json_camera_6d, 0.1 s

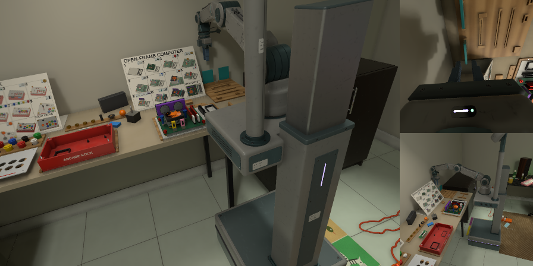R 40 -455 1416, 11 85 52, 34 46 -82, 25. Base. Camera 544, -11 -85 -52
{"arm": {"position": [0.040, -0.455, 1.416], "rotation": [0.935, -0.264, 0.236, 0.337, 0.463, -0.820], "gripper": 0.025}, "base": [0.000, 0.000, 0.000]}

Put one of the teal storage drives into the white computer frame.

{"arm": {"position": [0.042, -0.432, 1.433], "rotation": [0.935, -0.264, 0.235, 0.337, 0.468, -0.817], "gripper": 0.025}, "base": [0.000, 0.000, 0.000]}
